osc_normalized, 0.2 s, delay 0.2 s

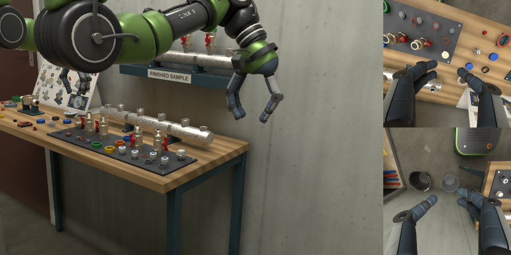R 378 -334 196, 0 0 -100, -8 100 0, 37, tips 0 -28 146, 12 27 147, -12 27 147. L 447 394 140, 0 0 -100, -19 98 0, 38, tips 0 28 146, 12 -27 147, -12 -27 147. Base. Camera -298 -688 375, 77 58 -28, 61 -79 3

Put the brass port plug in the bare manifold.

[0.000, 0.000, 0.000, 0.000, 0.000, 0.000, 0.41, 0.000, 0.000, 0.000, 0.000, 0.000, 0.000, 0.000, 0.000, 0.000, 0.009, -0.005, -0.236, 0.000, 0.000, 0.000, 0.40, 0.000, 0.000, 0.000, 0.000, 0.000, 0.000, 0.000, 0.000, 0.000, 0.000, 0.000, 0.000]
